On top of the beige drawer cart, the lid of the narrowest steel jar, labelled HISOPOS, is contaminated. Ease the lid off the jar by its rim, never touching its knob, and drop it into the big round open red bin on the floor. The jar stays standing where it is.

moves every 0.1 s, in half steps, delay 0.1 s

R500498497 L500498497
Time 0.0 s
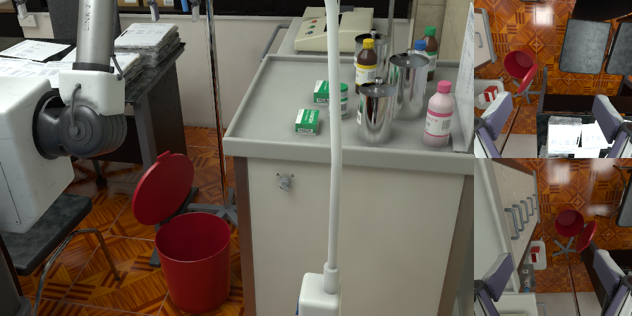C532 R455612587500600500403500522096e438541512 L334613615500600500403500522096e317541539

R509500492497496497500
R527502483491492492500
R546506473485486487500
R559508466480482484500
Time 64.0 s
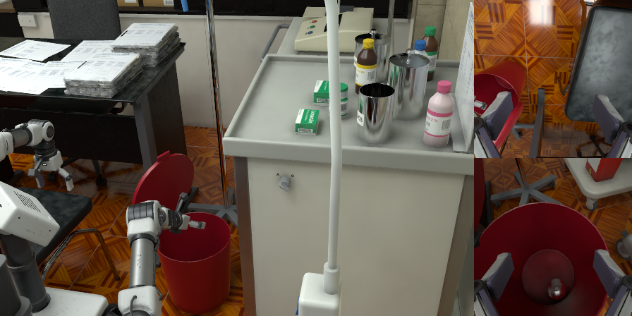C532 R436834658537563568589499454096e418750559 L334757615500600500403500522096e317685539

done
